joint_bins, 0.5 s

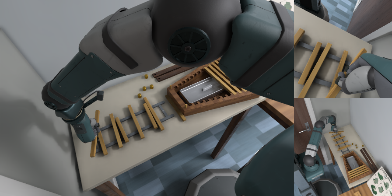R joints -45 62 67 49 -109, 523 417 68, 57 -24 -79, -71 36 -61, 0, tips 28 61 109, 20 42 64, 4 46 117. Torso joints 686. Base. Camera 142 357 594, 58 -25 -78, -49 -87 -9

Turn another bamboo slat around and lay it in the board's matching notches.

157 91 197 99 212 0 128 128 128 128 128 128 128 128 128 128 128 128 128
